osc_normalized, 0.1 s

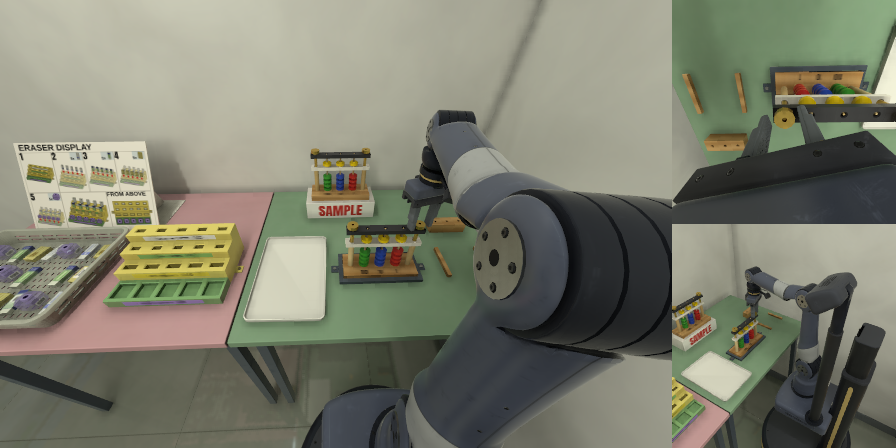R 446 -75 176, 0 0 -100, -28 96 0, 40. Base. Camera 25 150 539, 76 -3 -65, -3 -100 0

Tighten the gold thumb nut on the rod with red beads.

[-0.002, 0.000, 0.021, 0.000, 0.000, 0.000, 0.28, 0.000, 0.000, 0.000]
